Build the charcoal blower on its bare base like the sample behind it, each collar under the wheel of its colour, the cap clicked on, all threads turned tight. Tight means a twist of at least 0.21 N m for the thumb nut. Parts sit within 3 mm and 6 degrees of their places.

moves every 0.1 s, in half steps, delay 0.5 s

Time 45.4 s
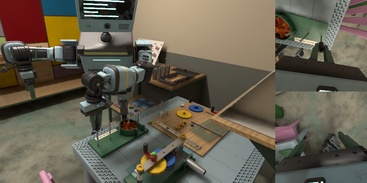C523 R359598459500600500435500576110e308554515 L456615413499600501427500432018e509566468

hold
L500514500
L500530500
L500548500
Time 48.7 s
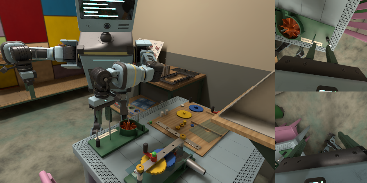C523 R359598459500600500435500576110e308554515 L466611420499600499433499426033e522565469

L585510568502476499500
L584512571502476499500
L584510571502476499500
L586510570502476499500
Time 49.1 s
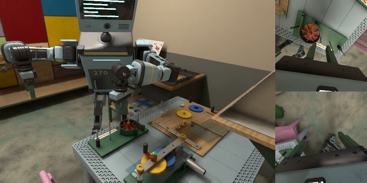C523 R359598459500600500435500576110e308554515 L484611435500600499448499414033e546568475

L586510570500476500500
L583510569501476502500
L584510571502476499500e565486602
L582510572502476499500e556478606
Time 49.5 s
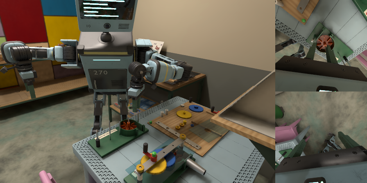C523 R359598459500600500435500576110e308554515 L503613450500600499465499406033e566570488

L582508572502476499500
L582506572500476500500
L582506572500476500500
L581508573502476499500
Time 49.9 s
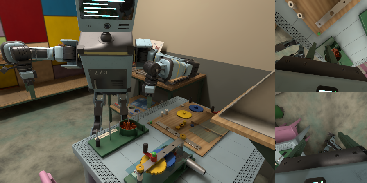C523 R359598459500600500435500576110e308554515 L522615465499600499483499402033e583570507

L581508573502476499500
L581508573500476500500
L583508574500476500500
L581508574502478499500e473462617
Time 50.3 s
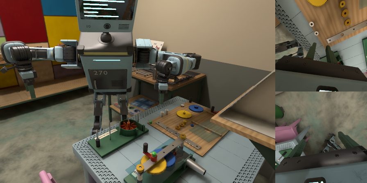C523 R359598459500600500435500576110e308554515 L540617481500600499501499400033e594566532

L581508574502476499500e465468609
L580508571500476500500e459470601
L581508574500476500500e454470590
L580508575501476497500e453474579
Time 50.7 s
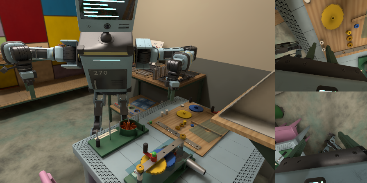C523 R359598459500600500435500576110e308554515 L558618497500600499519499402033e596558561

L579510574501478497500e456482567
L581512573500478500500e459486554
L577518570500478500500e466492545
L574526569502478499500
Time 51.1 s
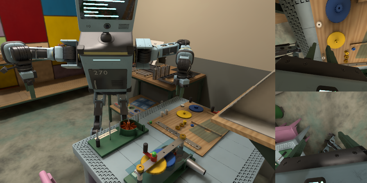C523 R359598459500600500435500576110e308554515 L575620513500600499536499407033e588550585

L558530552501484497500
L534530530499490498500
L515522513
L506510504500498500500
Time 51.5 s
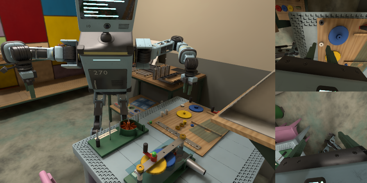C523 R359598459500600500435500576110e308554515 L593623529500600499552499414033e579545600

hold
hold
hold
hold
